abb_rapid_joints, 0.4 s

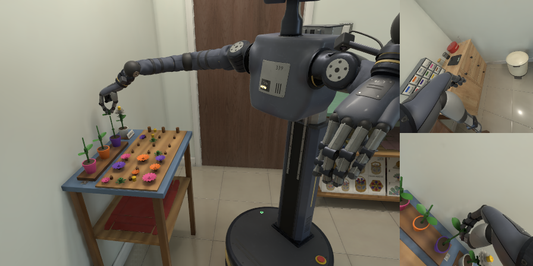R joints 54 76 -52 91 49 -61 49, 584 -549 202, 12 -8 -99, 87 -48 14, 4, tips 16 37 124, 24 57 125, 6 56 125, -10 42 56, -22 42 51. L joints 18 74 23 117 78 -100 21, 423 440 360, 0 0 -100, -100 0 0, 96, tips 15 12 123, 21 -106 124, 4 -106 125, -13 -107 122, -28 -104 102. Torso joints 673. Base. Camera 803 624 588, -46 -78 -43, -85 53 -5
T_ROB_R: MoveAbsJ [53.9,75.5,-51.7,90.7,48.5,-60.7,48.7], vmax, fine, tool0;
T_ROB_R: g_MoveTo 4.0;
T_ROB_R: Set_thumb [16.1,37.1,124.2];
T_ROB_R: Set_index [24.1,56.7,125.4];
T_ROB_R: Set_middle [6.3,55.6,124.9];
T_ROB_R: Set_ring [-9.9,42.3,56.2];
T_ROB_R: Set_little [-21.8,41.5,51.2];
T_ROB_L: MoveAbsJ [17.6,74.2,23.3,117.3,78.1,-99.6,20.6], vmax, fine, tool0;
T_ROB_L: g_MoveTo 96.0;
T_ROB_L: Set_thumb [15.0,12.0,123.1];
T_ROB_L: Set_index [21.1,-105.7,124.2];
T_ROB_L: Set_middle [4.0,-106.2,125.3];
T_ROB_L: Set_ring [-12.6,-106.9,121.5];
T_ROB_L: Set_little [-28.2,-104.4,102.2];
Set_torso [673.1];
Set_base [0.0,0.0,0.0];

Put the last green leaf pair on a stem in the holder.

T_ROB_R: MoveAbsJ [52.3,75.3,-52.2,90.2,47.6,-58.9,49.8], vmax, fine, tool0;
T_ROB_R: g_MoveTo 0.0;
T_ROB_R: Set_thumb [16.2,43.6,122.6];
T_ROB_R: Set_index [23.1,51.8,123.5];
T_ROB_R: Set_middle [5.6,52.7,123.9];
T_ROB_R: Set_ring [-9.9,43.3,56.2];
T_ROB_R: Set_little [-21.2,41.1,51.6];
T_ROB_L: MoveAbsJ [17.6,74.2,23.2,117.3,78.1,-99.5,20.6], vmax, fine, tool0;
